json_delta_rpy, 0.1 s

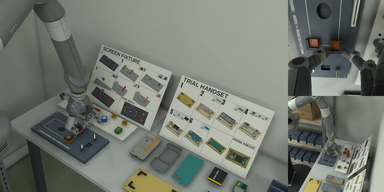R 514 -101 51, 0 0 -100, 96 -27 0, 23, tips 0 -24 176, 30 95 176, 0 22 178, -30 95 176. Base. Camera -378 -623 964, 79 21 -58, 31 -95 8

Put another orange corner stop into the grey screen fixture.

{"arm": {"position": {"x": -0.3, "y": 0.5, "z": -1.1}, "grip": 0.05}}
